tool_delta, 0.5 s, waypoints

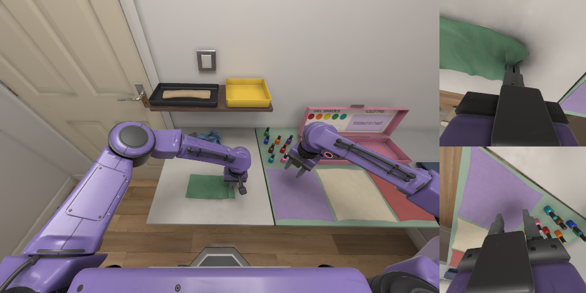R 309 535 320, 0 100 0, -64 0 76, 43. L 57 641 305, -7 100 0, 100 7 0, 2. Base. Head 0 50. Camera 678, 0 77 64, 100 0 0

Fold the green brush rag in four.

R500500500 L501489467492500500498 B500500500
